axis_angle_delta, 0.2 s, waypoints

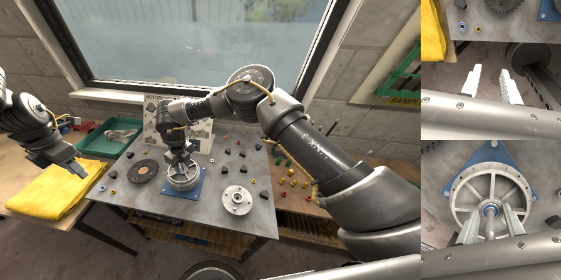R 519 66 103, 0 0 -100, 69 -72 0, 41. L 430 361 250, 0 0 -100, -49 -87 0, 33. Base. Head -7 43. Camera 133 -10 614, 73 -9 -68, -12 -99 0

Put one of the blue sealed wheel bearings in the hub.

right position: -0.1 0.0 0.5; rotation: 0.57 -0.82 -0.09 0.1; gripper: 4.1
left position: 0.0 0.0 0.0
base: 0.0 0.0 0.0
